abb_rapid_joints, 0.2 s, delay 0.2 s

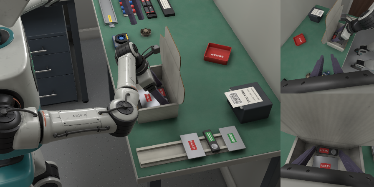R joints 71 -2 -86 72 -139 83 81, 576 56 21, 50 -5 -87, -10 -100 0, 102. L joints 65 47 -33 85 -97 103 -31, 552 282 216, 22 -39 -89, -87 -50 0, 30. Torso joints 385. Base. Camera 179 -897 1061, 22 67 -71, 95 -31 0
T_ROB_R: MoveAbsJ [71.3,-1.6,-86.1,72.1,-138.8,83.2,81.3], vmax, fine, tool0;
T_ROB_R: g_MoveTo 102.2;
T_ROB_L: MoveAbsJ [65.4,47.1,-33.0,85.5,-97.1,102.7,-31.0], vmax, fine, tool0;
T_ROB_L: g_MoveTo 30.2;
Set_torso [385.1];
Set_base [0.0,0.0,0.0];

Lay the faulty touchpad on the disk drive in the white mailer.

T_ROB_R: MoveAbsJ [72.1,-1.2,-85.5,73.9,-138.3,84.7,81.6], vmax, fine, tool0;
T_ROB_R: g_MoveTo 101.9;
T_ROB_L: MoveAbsJ [65.4,47.2,-32.9,85.5,-97.1,102.8,-30.9], vmax, fine, tool0;
Set_base [-0.2,0.0,0.0];
